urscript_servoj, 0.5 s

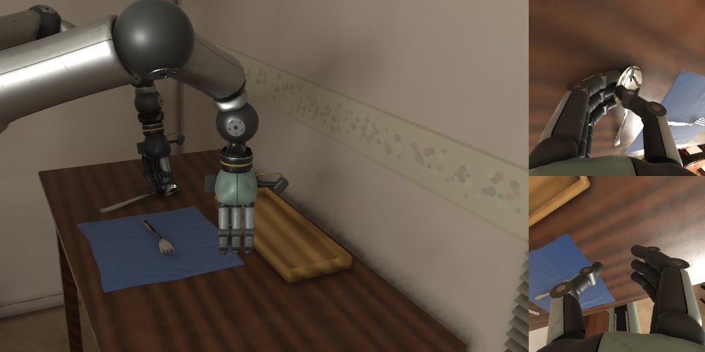R joints 118 36 -127 102 -66 17 -97, 538 -231 130, 0 0 -100, -34 -94 0, 41, tips 0 -30 145, 23 29 146, 0 29 146, -23 29 146. L joints 102 55 -125 94 -52 13 -126, 550 324 22, 7 -24 -97, 23 -94 25, 0, tips 0 5 143, 23 -4 145, 0 -8 147, -23 -3 146. Torso joints 724. Base. Camera 156 -1133 649, 41 84 -37, 90 -43 4
servoj([2.0561, 0.6224, -2.2242, 1.7885, -1.1459, 0.3041, -1.6953]) # right
rq_move(172) # right
set_thumb([0.000, -0.030, 0.145]) # right
set_index([0.023, 0.029, 0.146]) # right
set_middle([0.000, 0.029, 0.146]) # right
set_ring([-0.023, 0.029, 0.146]) # right
servoj([1.7724, 0.9595, -2.1833, 1.6353, -0.9108, 0.2298, -2.2072]) # left
rq_move(255) # left
set_thumb([0.000, 0.005, 0.143]) # left
set_index([0.023, -0.004, 0.145]) # left
set_middle([0.000, -0.008, 0.147]) # left
set_ring([-0.023, -0.003, 0.146]) # left
set_torso([0.724])
set_base([0.000, 0.000, 0.0000])

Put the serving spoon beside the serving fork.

servoj([2.0577, 0.6247, -2.2239, 1.7921, -1.1463, 0.3031, -1.6942]) # right
rq_move(171) # right
servoj([1.8245, 0.9808, -2.1584, 1.6909, -0.9742, 0.2200, -2.1394]) # left
set_thumb([0.000, -0.021, 0.126]) # left
set_index([0.023, 0.009, 0.138]) # left
set_middle([0.000, 0.012, 0.137]) # left
set_ring([-0.023, 0.013, 0.138]) # left
set_base([0.000, 0.000, 0.0003])
